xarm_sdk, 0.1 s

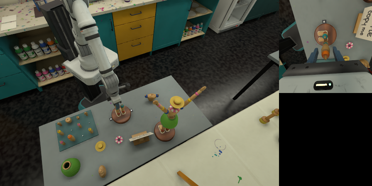R 453 -141 897, 0 1 -100, 90 -43 0, 50. Base. Camera 843 -414 1662, -35 46 -82, 79 61 1
arm.set_servo_cartesian([453.4, -141.1, 897.4, -179.7, -0.2, 64.7])
arm.set_gripper_position(384)
base.move(0.0, 0.0, 0.0)

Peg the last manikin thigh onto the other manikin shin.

arm.set_servo_cartesian([452.6, -142.6, 933.5, -179.8, -0.2, 64.7])
base.move(-0.2, 0.0, 0.0)
